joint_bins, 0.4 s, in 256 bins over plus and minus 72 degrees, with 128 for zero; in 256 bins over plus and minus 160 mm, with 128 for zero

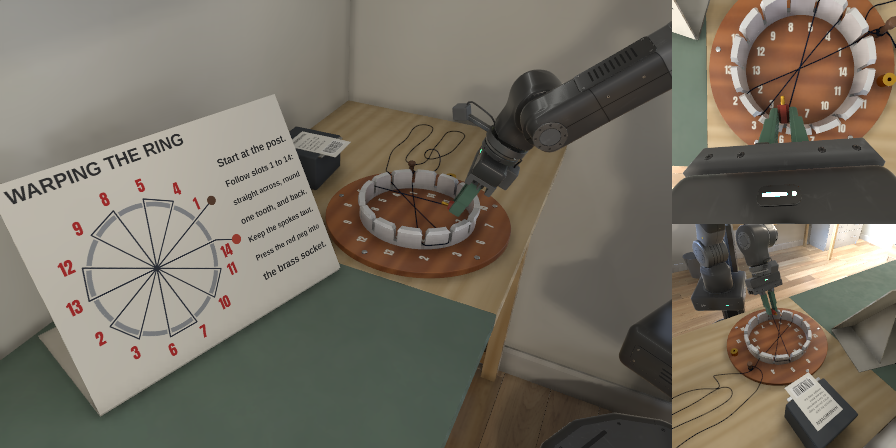R joints -45 22 107 -9 27 17, 446 268 72, 34 23 -91, 57 -82 0, 15. Torso joints 338. Camera -130 921 598, 68 -47 -56, -56 -83 1

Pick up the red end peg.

121 122 144 124 120 135 0 128
